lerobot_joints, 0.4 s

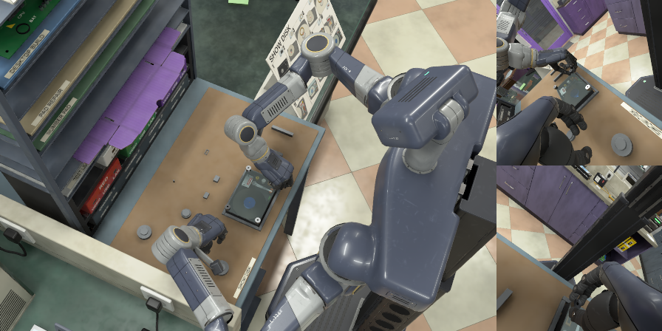R joints 21 75 -99 86 109 -96 -114, 334 -69 930, 1 -1 -100, -100 0 -1, 6, tips 15 36 124, 24 56 125, 7 57 125, -10 40 63, -21 39 56. L joints 64 84 -98 95 119 -71 -76, 404 203 984, 0 0 -100, 18 98 0, 24, tips 15 -27 124, 24 -66 125, 7 -66 125, -10 -40 66, -21 -39 60. Torso joints 637. Base. Camera 129 654 2359, 18 -45 -88, -91 -42 3
{"right_j1.pos": 21.3, "right_j2.pos": 75.3, "right_j3.pos": -98.9, "right_j4.pos": 85.8, "right_j5.pos": 109.0, "right_j6.pos": -95.6, "right_j7.pos": -114.2, "right_grip.pos": 6, "right_thumb_x.pos": 14.7, "right_thumb_y.pos": 35.6, "right_thumb_z.pos": 124.3, "right_index_x.pos": 24.1, "right_index_y.pos": 55.8, "right_index_z.pos": 125.2, "right_middle_x.pos": 6.8, "right_middle_y.pos": 57.2, "right_middle_z.pos": 125.2, "right_ring_x.pos": -9.9, "right_ring_y.pos": 39.9, "right_ring_z.pos": 62.6, "right_little_x.pos": -20.9, "right_little_y.pos": 39.3, "right_little_z.pos": 56.5, "left_j1.pos": 63.7, "left_j2.pos": 83.6, "left_j3.pos": -97.6, "left_j4.pos": 95.2, "left_j5.pos": 118.9, "left_j6.pos": -71.4, "left_j7.pos": -76.3, "left_grip.pos": 25, "left_thumb_x.pos": 15.3, "left_thumb_y.pos": -27.3, "left_thumb_z.pos": 124.0, "left_index_x.pos": 24.3, "left_index_y.pos": -66.4, "left_index_z.pos": 125.2, "left_middle_x.pos": 6.6, "left_middle_y.pos": -66.2, "left_middle_z.pos": 124.7, "left_ring_x.pos": -9.8, "left_ring_y.pos": -40.2, "left_ring_z.pos": 66.0, "left_little_x.pos": -21.0, "left_little_y.pos": -38.9, "left_little_z.pos": 59.8, "t1.pos": 636.9, "forward.pos": 0.0, "left.pos": 0.0, "turn_left.pos": 0.0}

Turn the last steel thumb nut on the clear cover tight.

{"right_j1.pos": 41.1, "right_j2.pos": 70.9, "right_j3.pos": -99.4, "right_j4.pos": 98.3, "right_j5.pos": 105.6, "right_j6.pos": -74.2, "right_j7.pos": -78.8, "right_grip.pos": 0, "right_thumb_x.pos": 17.3, "right_thumb_y.pos": 47.6, "right_thumb_z.pos": 120.5, "right_index_x.pos": 22.3, "right_index_y.pos": 51.1, "right_index_z.pos": 123.4, "right_middle_x.pos": 6.4, "right_middle_y.pos": 52.0, "right_middle_z.pos": 122.8, "right_ring_x.pos": -9.8, "right_ring_y.pos": 39.9, "right_ring_z.pos": 58.5, "right_little_x.pos": -20.7, "right_little_y.pos": 39.4, "right_little_z.pos": 53.3, "left_j1.pos": 63.7, "left_j2.pos": 83.5, "left_j3.pos": -97.7, "left_j4.pos": 95.1, "left_j5.pos": 118.8, "left_j6.pos": -71.3, "left_j7.pos": -76.4, "left_grip.pos": 25, "left_thumb_x.pos": 15.6, "left_thumb_y.pos": -26.7, "left_thumb_z.pos": 124.0, "left_index_x.pos": 24.2, "left_index_y.pos": -66.3, "left_index_z.pos": 125.2, "left_middle_x.pos": 6.3, "left_middle_y.pos": -66.7, "left_middle_z.pos": 124.7, "left_ring_x.pos": -9.9, "left_ring_y.pos": -40.3, "left_ring_z.pos": 65.2, "left_little_x.pos": -20.8, "left_little_y.pos": -38.8, "left_little_z.pos": 59.8, "t1.pos": 638.0, "forward.pos": -0.1, "left.pos": 0.2, "turn_left.pos": 0.0}
